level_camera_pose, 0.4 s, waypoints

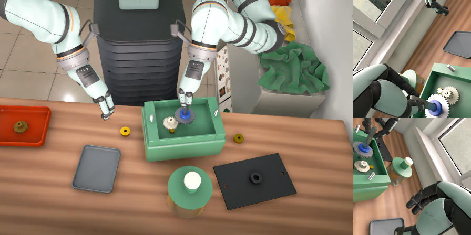R -124 596 405, 1 100 0, 64 -1 -77, 34, tips 13 16 105, 18 63 105, 3 63 105. L 74 605 436, 4 100 -2, 28 1 96, 0, tips 13 -30 105, 13 -49 105, 5 -37 53. Base. Camera 791, 7 84 54, 100 -8 0
R469649351501600500564499423034t500500500i500500500m500500500 L518651359504600498528501596000t500500500i500500500m500500500 B500500500

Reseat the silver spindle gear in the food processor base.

L518654359504600498528501596000t501487495i502512496m500500501
